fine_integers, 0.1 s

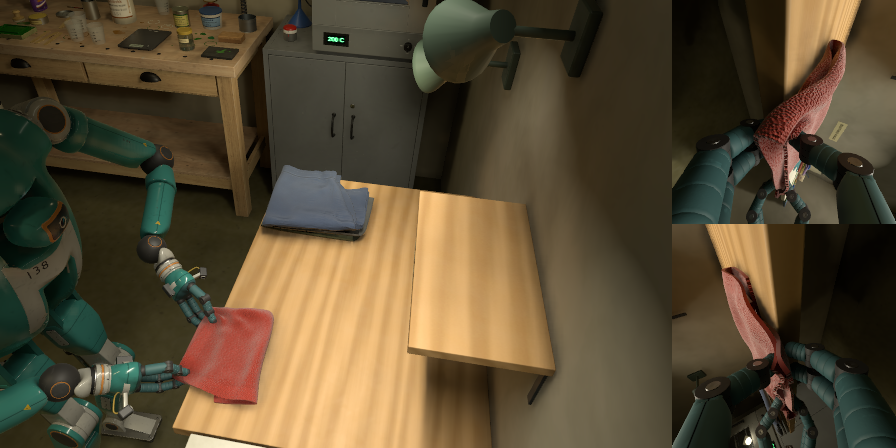R 442 -93 807, 78 49 -39, -44 0 -90, 2, tips 0 -10 144, 12 9 145, -12 11 145. L 447 57 808, 79 -48 -39, 44 -1 90, 7, tips 0 12 145, 12 -13 146, -12 -13 147. Base. Camera 865 -614 1783, -13 74 -66, 98 20 3
44214,-9314,80700,-16300,11679,-5007,229,0,-972,14359,1152,876,14519,-1151,1057,14541,44661,5682,80808,16362,11734,5206,745,0,1177,14499,1152,-1254,14649,-1151,-1302,14704,0,0,0

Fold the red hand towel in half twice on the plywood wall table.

44210,-9329,80688,-16294,11686,-5000,0,0,1483,12877,1151,-1051,13525,-1152,-903,13576,44717,6033,80805,16363,11740,5207,599,0,1095,14469,1152,-1219,14639,-1152,-1217,14618,3,1,0
